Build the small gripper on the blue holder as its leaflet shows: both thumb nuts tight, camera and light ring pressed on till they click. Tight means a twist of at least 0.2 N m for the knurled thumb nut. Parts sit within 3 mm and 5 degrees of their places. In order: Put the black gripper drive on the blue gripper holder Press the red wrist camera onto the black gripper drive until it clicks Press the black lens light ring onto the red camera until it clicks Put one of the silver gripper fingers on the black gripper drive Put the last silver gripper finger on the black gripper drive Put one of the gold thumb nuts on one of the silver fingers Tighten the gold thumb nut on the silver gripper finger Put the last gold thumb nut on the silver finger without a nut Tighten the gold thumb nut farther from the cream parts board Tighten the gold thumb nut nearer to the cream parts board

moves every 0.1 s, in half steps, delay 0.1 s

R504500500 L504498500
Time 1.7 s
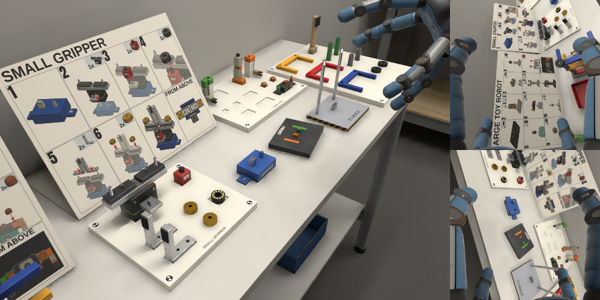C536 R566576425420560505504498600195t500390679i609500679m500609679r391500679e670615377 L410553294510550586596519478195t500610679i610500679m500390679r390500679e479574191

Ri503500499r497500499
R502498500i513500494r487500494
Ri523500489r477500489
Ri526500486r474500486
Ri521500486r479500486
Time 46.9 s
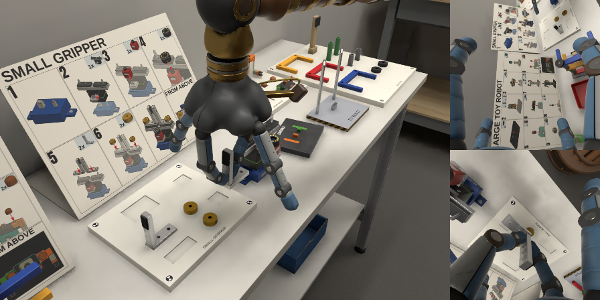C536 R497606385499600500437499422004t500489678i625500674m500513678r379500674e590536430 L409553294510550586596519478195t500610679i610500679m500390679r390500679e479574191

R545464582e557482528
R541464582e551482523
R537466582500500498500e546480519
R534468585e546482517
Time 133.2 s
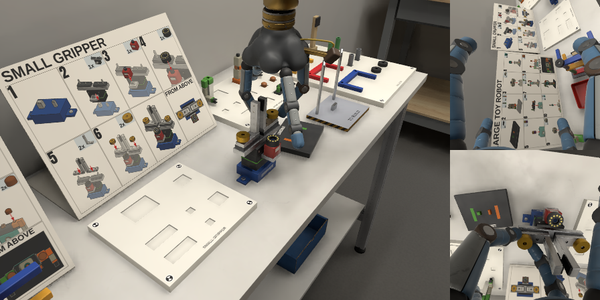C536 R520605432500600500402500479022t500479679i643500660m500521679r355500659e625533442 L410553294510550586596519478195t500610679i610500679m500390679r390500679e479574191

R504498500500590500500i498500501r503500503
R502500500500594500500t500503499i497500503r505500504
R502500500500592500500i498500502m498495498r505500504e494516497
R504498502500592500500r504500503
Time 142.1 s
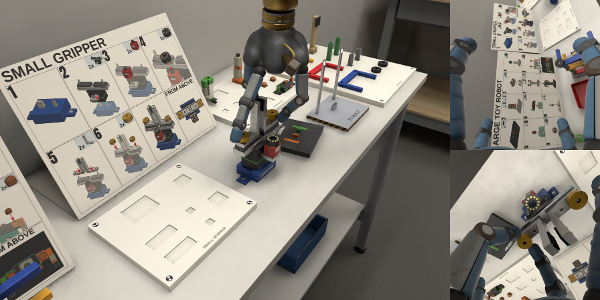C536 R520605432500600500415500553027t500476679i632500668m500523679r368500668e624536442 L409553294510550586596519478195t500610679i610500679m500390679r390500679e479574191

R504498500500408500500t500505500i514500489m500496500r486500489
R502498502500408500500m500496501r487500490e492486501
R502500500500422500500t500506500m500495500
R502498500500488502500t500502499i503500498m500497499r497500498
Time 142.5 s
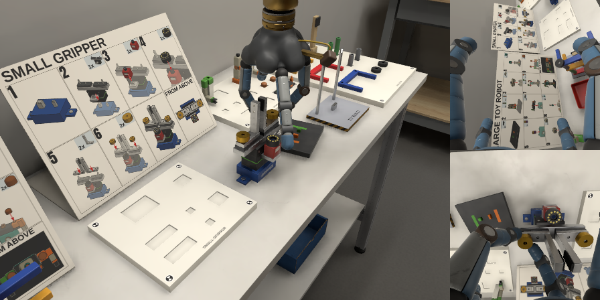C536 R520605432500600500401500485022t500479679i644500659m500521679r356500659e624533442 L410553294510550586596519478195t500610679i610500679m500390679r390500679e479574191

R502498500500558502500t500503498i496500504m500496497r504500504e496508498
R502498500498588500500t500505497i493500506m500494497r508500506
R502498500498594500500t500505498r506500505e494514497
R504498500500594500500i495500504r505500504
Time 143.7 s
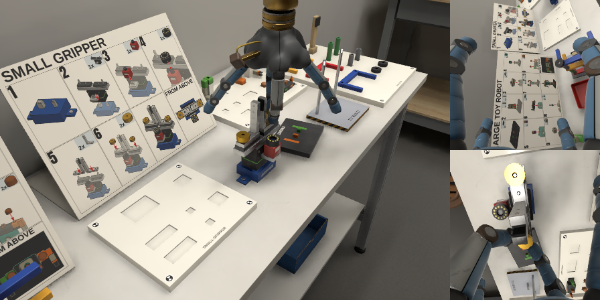C536 R520605432500600500502500600020t500480679i634500667m500520679r368500668e624541440 L410553294510550586596519478195t500610679i610500679m500390679r390500679e479574191

R504498500500410500500t500499500m501501500
R504498500500406500500t500498500m501502500e494482503
R502498502500408502500t500498500i501500499m501502500
R502500502500408502500t500496500i502500498m500503499e494482503
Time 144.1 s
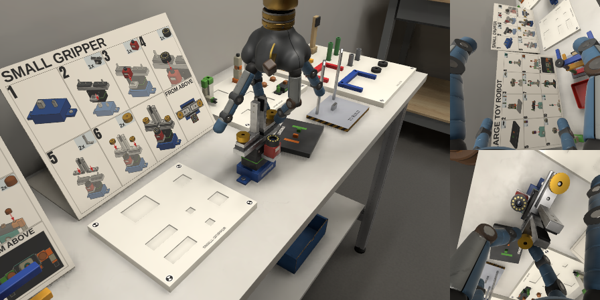C536 R520605432500600500439500579025t500478679i632500669m500523679r366500667e624538441 L410553294510550586596519478195t500610679i610500679m500390679r390500679e479574191

R504500500500408500500i506500495r497500498
R504498500500408500500i509500493r493500494
R504498500500408500500t500506499i516500487m500496500r489500491e492486501
R502498500500408500500
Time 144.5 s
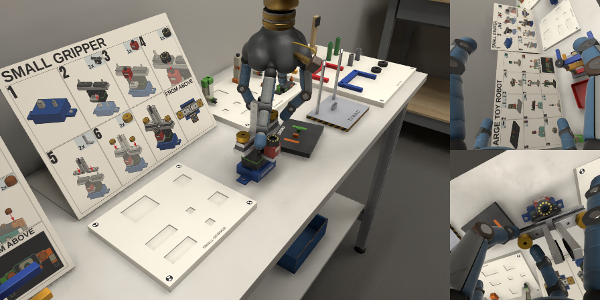C536 R520605432500600500402500519031t500475679i633500668m500525679r362500664e625535442 L410553294510550586596519478195t500610679i610500679m500390679r390500679e479574191

R502498500500422500500r494500495e492488501
R502500500500488500500t500499500m500495500
R502498500500560500500t500502499i504500496m500497498r501500501e496506498
R504498500500590500500i501500499m500497498r506500505
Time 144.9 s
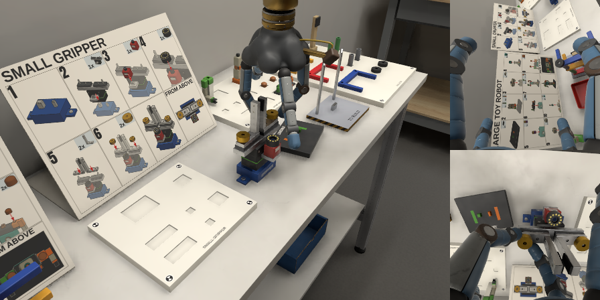C536 R520605432500600500400500491022t500479679i641500662m500521679r354500658e624532442 L410553294510550586596519478195t500610679i610500679m500390679r390500679e479574191

R504498502500594500500t500505498i499500501m499497498r508500506
R502500500500592500500i499500501r508500506e496516496
R502500500500592500500r507500505
R502498502500592500500t500503499i499500500m498496498r505500504e496516496
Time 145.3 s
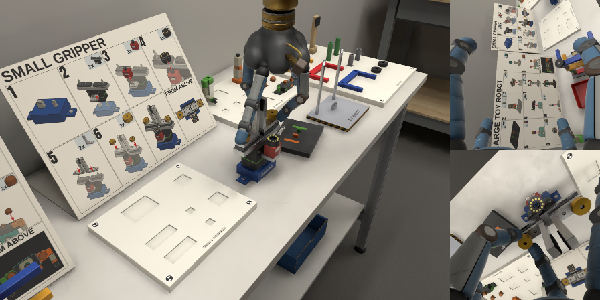C536 R520605432500600500419500559021t500480678i639500664m501521678r363500664e624535442 L410553294510550586596519478195t500610679i610500679m500390679r390500679e479574191

R502498502500592500500r504500503
R504500500500592500500e498516496
R504500500500592500500i495500504r502500501
R504498500500578500500i496500503m499497499
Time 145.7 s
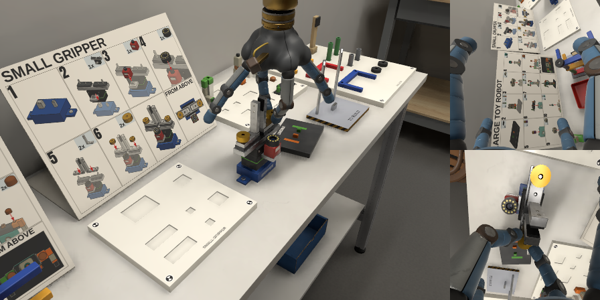C536 R520605432500600500479500598021t500480679i638500664m501521678r367500668e624539441 L409553294510550586596519478195t500610679i610500679m500390679r390500679e479574191

R504498500500512502500t500501500i499500501m500499500r499500500e496504498
R504500500500442502500t500499500i503500498m500501500
R504500500500412500500t500498500m500501500e496478504
R502498500500406500500t500498500m500502500
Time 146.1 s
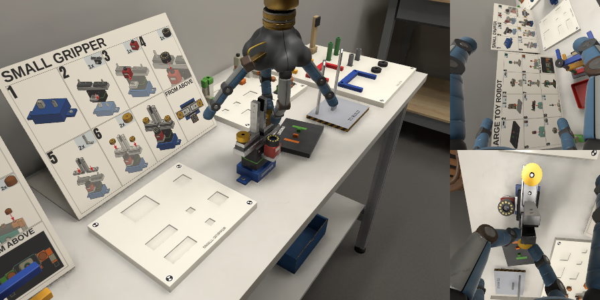C536 R520605432500600500472500596023t500480679i637500665m500522679r366500667e625540441 L410553294510550586596519478195t500610679i610500679m500390679r390500679e479574191

R502496500500406500500t500497500m501502500
R504500500500408500500m501502500e496482502
R502500500500408502500t500497500i503500497m500501500r496500496
R502498502500408502500i505500495m499501500r492500493
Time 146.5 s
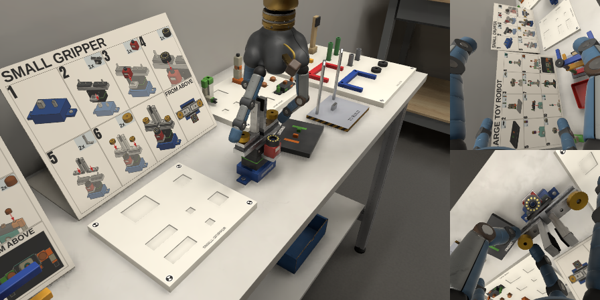C536 R520605432500600500415500553028t500476679i638500665m501524679r366500668e625536442 L409553294510550586596519478195t500610679i610500679m500390679r390500679e479574191

R504498502500408500500t500505500i508500493m499496500r488500490e492486501
R502498500500408500500m500495500
R502498498500422500500t500506500m500495500e492486501
R504498500500488500500t500502499m500498499
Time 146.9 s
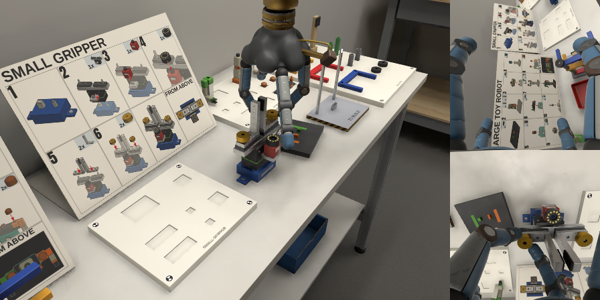C536 R520605432500600500401500485022t500479679i645500658m500521679r355500658e625533442 L410553294510550586596519478195t500610679i610500679m500390679r390500679e479574191

R502498502500560500500t500503497i495500504m500496497r504500504
R502500502500590500500i493500506r506500505e494516497
R502498500500594500500t500505498i492500506m499494498r508500506
R504498500500592500500i493500505r506500505e494514497
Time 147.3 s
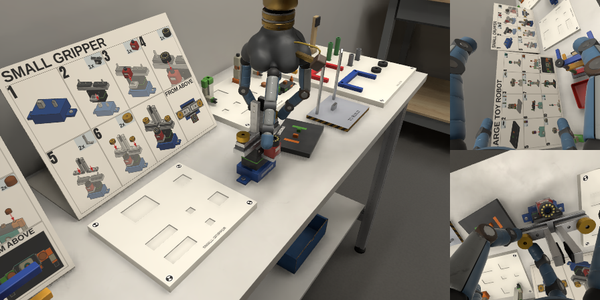C536 R520605432500600500404500527021t500480678i641500662m501520678r359500662e624534442 L410553294510550586596519478195t500610679i610500679m500390679r390500679e479574191

R504498500500592500500t500505499i493500505r507500505
R504498500500592500500e496514496
R502500500500592500500
R502500500500592500500e498518496
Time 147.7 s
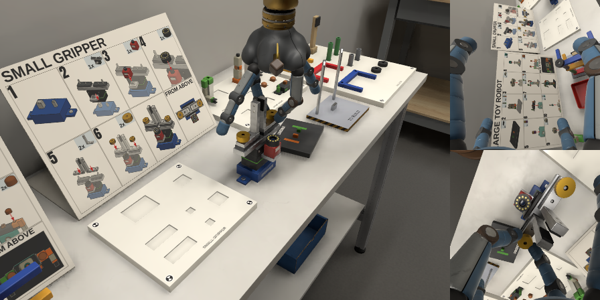C536 R520605432500600500446500584020t500481679i633500667m501521679r367500667e625537441 L410553294510550586596519478195t500610679i610500679m500390679r390500679e479574191

R504500500500592500500
R504498500500578500500t500503499i499500501m499496498
R504498500500512500500t500501499i499500500m499499499e496502498
R504500500500442500500t500499500i500500499m500501500
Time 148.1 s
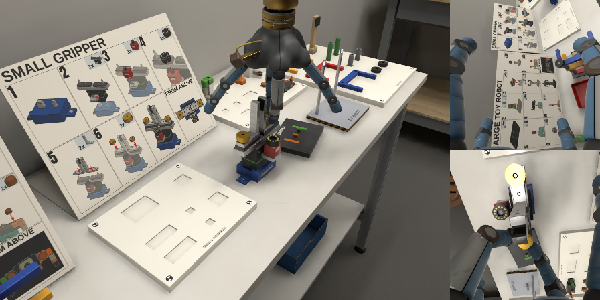C536 R520605432500600500502500600021t500481680i632500668m501521679r367500668e625541440 L409553294510550586596519478195t500610679i610500679m500390679r390500679e479574191

R504500500500412500500i501500499m500501500e496478504
R502498500500406502500t500498500m501502500
R502496502500406502500t500497500m501502500e494482503
R504500500500408500500t500495499i502500499m500504499r498500498
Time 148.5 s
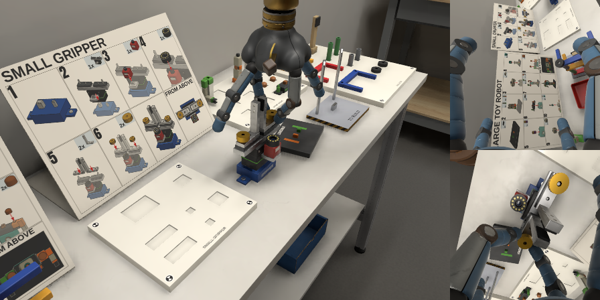C536 R520605432500600500439500580025t500478680i633500667m501523679r368500668e625538441 L410553294510550586596519478195t500610679i610500679m500390679r390500679e479574191

R502500500500408500500i507500495m499503500r492500494e492486501
R502498500500408500500t500498500i509500494m499501500r490500493
R502498502500408500500t500505500i511500492m500495500r489500492e496482502
R504500500500408502500
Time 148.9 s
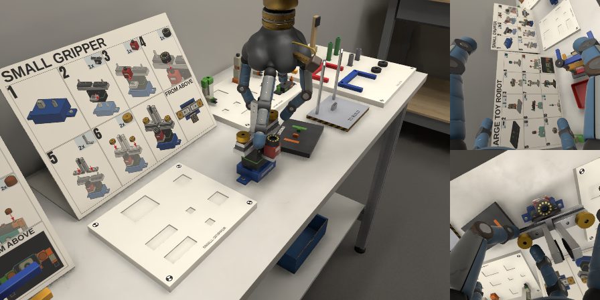C536 R520605432500600500402500519032t500474679i642500661m500526679r359500661e625534442 L410553294510550586596519478195t500610679i610500679m500390679r390500679e479574191

R502498500500422502500t500506500m500494500
R502496502500488500500t500502499i501500499m500497499e492498499
R504498500500560500500t500503498i498500502m501494497r503500502
R504500500500590500500i496500503r505500504e492512497
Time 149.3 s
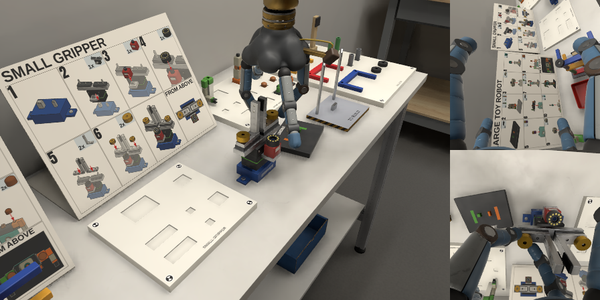C536 R520605432500600500400500491022t500479679i645500659m500521679r354500658e625532442 L410553294510550586596519478195t500610679i610500679m500390679r390500679e479574191

R502500500500592500500t500504499i495500504m499495498r505500504
R502498500500592500500r508500506
R504498500500592500500m498495498r508500506e494516497
R504498500500592500500t500504498i502500498r507500505
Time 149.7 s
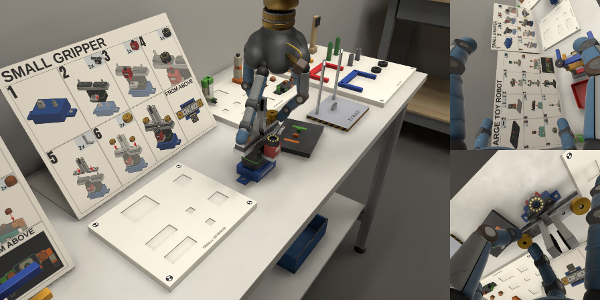C536 R520605432500600500419500559021t500480679i636500666m501520679r362500664e625536442 L410553294510550586596519478195t500610679i610500679m500390679r390500679e479574191

R502500500500592500500e498516496
R502500500498592500500
R504498500500592500500e493518495
R504498500500586500500
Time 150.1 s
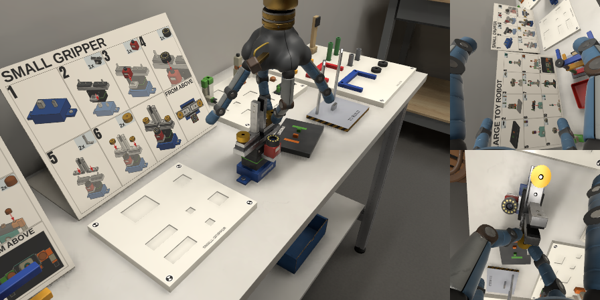C536 R520605432500600500479500598020t500480679i633500668m500520679r367500668e625539441 L410553294510550586596519478195t500610679i610500679m500390679r390500679e479574191

R502500500500552500500
R504500500500516500500e496498500
hold
hold
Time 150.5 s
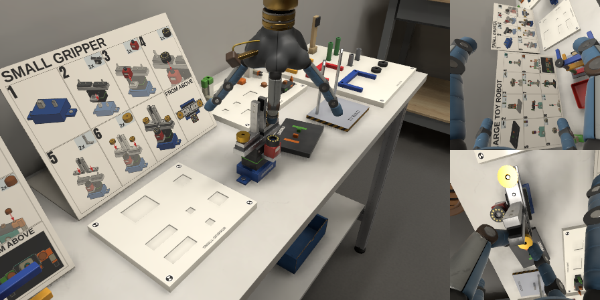C536 R520605432500600500511500599020t500480679i633500668m500520679r367500668e624541440 L410553294510550586596519478195t500610679i610500679m500390679r390500679e479574191

R502498502500460500500t500502499i504500497m499496498r501500501
R502498502500420500500t500501500i501500499m500499500r501500500
R504498500500408500500t500499500i501500500m501501500r500500499e494482503
R504498500500408502500m502502500r499500499
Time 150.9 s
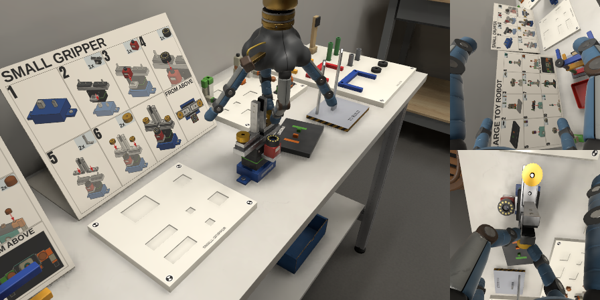C536 R520605432500600500472500596021t500480679i632500669m499521679r368500668e624540441 L409553294510550586596519478195t500610679i610500679m500390679r390500679e479574191

R502498500500408502500t500498500m501502500e496484502
R504500500500408500500t500498499i500500501m501502499
R502500500500408500500t500496500i501500500m500504500e494480503
R502498502500408500500t500497500i505500497m500503500r495500497
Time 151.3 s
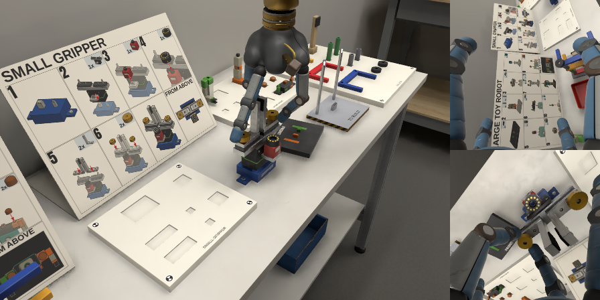C536 R520605431500600500415500553026t500477679i634500668m500523679r367500667e625536442 L410553294510550586596519478195t500610679i610500679m500390679r390500679e479574191

R502496502500408500500t500505500i514500488m500495500r487500490
R504500500500408500500m500494500e494488501
R504500500500422502500t500506500m500494500r493500494
R502498500500488502500t500502498i503500498m500497498r498500499
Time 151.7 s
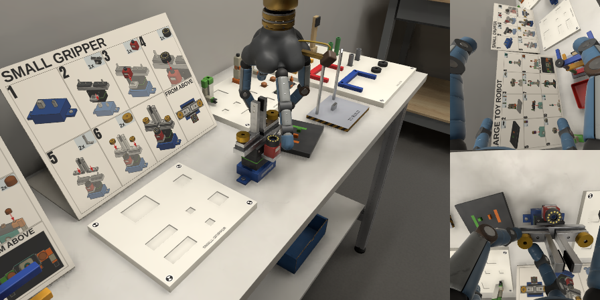C536 R520605432500600500401500485022t500479680i644500659m499521680r356500659e624532442 L410553294510550586596519478195t500610679i610500679m500390679r390500679e479574191

R502498500500558500500t500502498i496500503m501496497r505500504e496508498
R502498500500588498500t500505498i493500506m501494497r508500506
R502498500500594500500i494500505m499494498r508500506e492512497
R502498500500594500500i499500500r506500505
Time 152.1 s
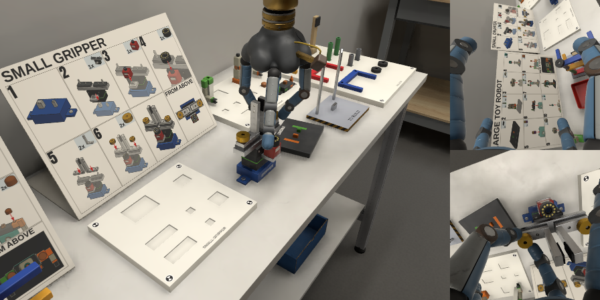C536 R520605432500600500404500526021t500480679i637500665m500520679r361500663e624533442 L409553294510550586596519478195t500610679i610500679m500390679r390500679e479574191

R504498500498592500500i502500498m498495498r504500504e496516496
R504500500500592500500r505500504
R502498500500592500500e498518496
R502498500500592500500i505500496r501500500
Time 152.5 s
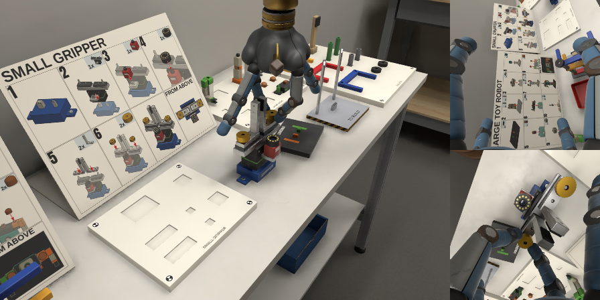C536 R520605432500600500446500584020t500480680i633500668m499520679r366500667e624537441 L410553294510550586596519478195t500610679i610500679m500390679r390500679e479574191

R504500500500592500500r501500500e493520495
R504498500500580500500t500503498i504500497m499496498
R504498500500512500500t500501499i501500499m500498499e494502499
R504500500500440500500t500499500i499500500m500501500
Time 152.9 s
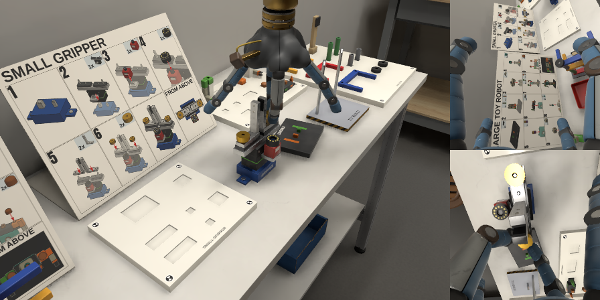C536 R520605432500600500502500600021t500480679i633500668m499521679r368500668e624541441 L409553294510550586596519478195t500610679i610500679m500390679r390500679e479574191

R502498500500410502500t500498500m500501500r499500500e498478504
R502498500500406502500t500498500i503500498m501502500
R504498502500408500500t500498500m501502500
R504500500500408500500t500495500i508500495m501505500r498500499e496484502
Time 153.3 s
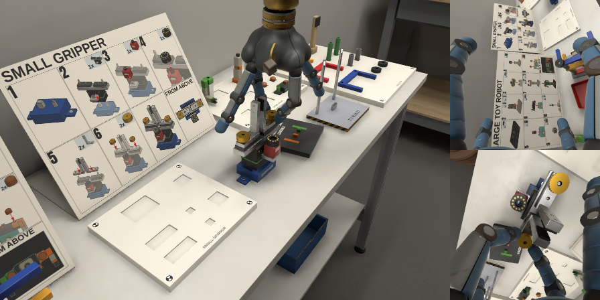C536 R520605432500600500439500579025t500478680i629500671m499523680r367500668e625537441 L410553294510550586596519478195t500610679i610500679m500390679r390500679e479574191

R502498500500408500500t500496500i508500494m500503500r493500495
R502498500500408500500t500498499i508500494m500502499r491500493e492486501
R502500500500408500500t500507499i511500490m501494499r490500491
R504498500500408502500t500506499r493500494e498484502
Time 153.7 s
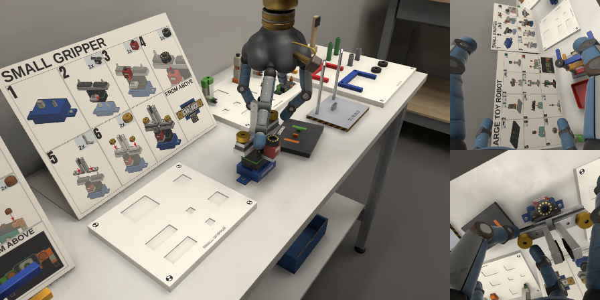C536 R520605432500600500402500519032t500474679i639500664m499526679r360500663e624534442 L409553294510550586596519478195t500610679i610500679m500390679r390500679e479574191

R504498500500422502500t500505500
R504498502500490500500t500501499m500499499
R502500500500560500500t500502498i503500498m500496497r503500502
R502498500500588500500i501500499r505500504e492512497
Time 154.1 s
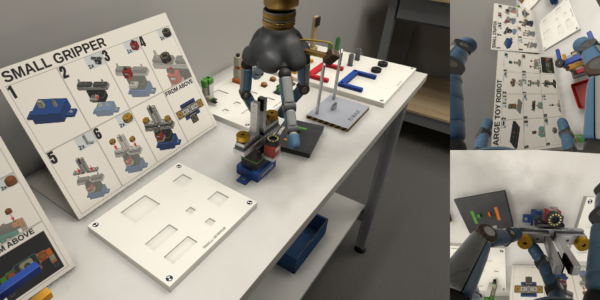C536 R520605432500600500400500491022t500480678i640500662m500521679r354500658e625532442 L410553294510550586596519478195t500610679i610500679m500390679r390500679e479574191

R502498500500592500500t500503499i499500501r506500505
R502498500500594500500i497500502m499496499r508500506e494514497
R504498500500594500500i496500503m498497499r508500506
R504498500500592500500r507500505e496516496
